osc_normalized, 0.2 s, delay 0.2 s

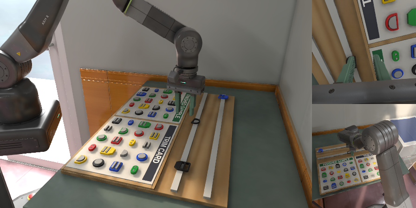R 628 -144 65, 0 0 -100, -82 58 0, 36. Camera 430 -854 439, 13 89 -43, 99 -15 -2

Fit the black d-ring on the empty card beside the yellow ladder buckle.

[0.046, 0.000, -0.017, 0.000, -0.001, -0.008, 0.35]
